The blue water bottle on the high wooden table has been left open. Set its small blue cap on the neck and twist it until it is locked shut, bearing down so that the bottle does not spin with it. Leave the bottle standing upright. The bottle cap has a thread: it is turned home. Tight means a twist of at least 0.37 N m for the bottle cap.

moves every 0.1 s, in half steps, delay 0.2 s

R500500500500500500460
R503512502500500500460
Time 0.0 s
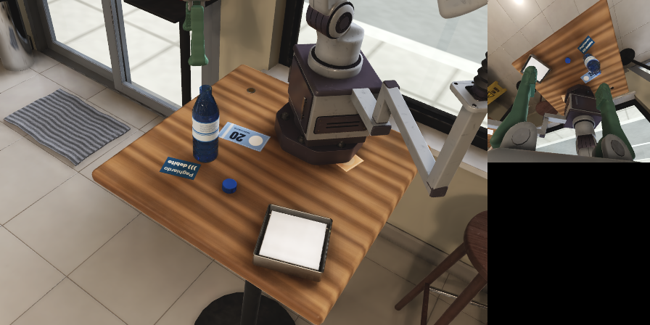C544 R488606430500600501486500599100

R508534503499498502460
R516564505499496502473
R525592509500492500500
R531610510500486500500
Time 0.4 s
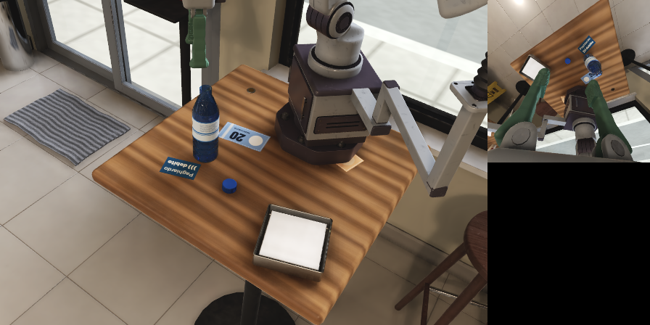C544 R489611430500600500485500599057

R535614513500480500500
R535614513500478500500
R533612512500478500500
R533614512500478500500
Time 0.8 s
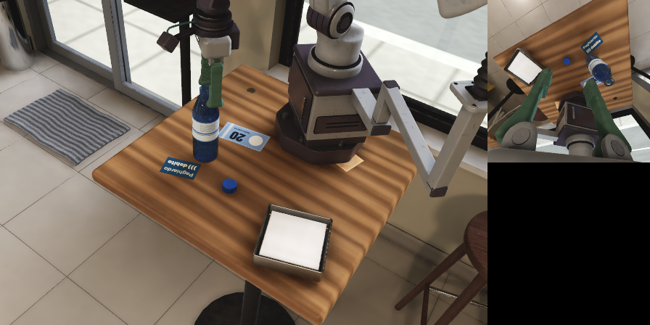C544 R496634433500600500473500596056

R530616512500478500500
R527616510499478502500
R523618508499482502500
R517614506500488500500
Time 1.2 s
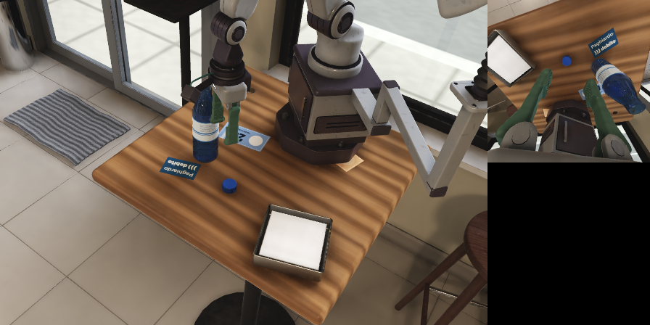C544 R503659435500600501458500591056

R511608505500492500500
R506586502
R503558499499498502500
R500530500
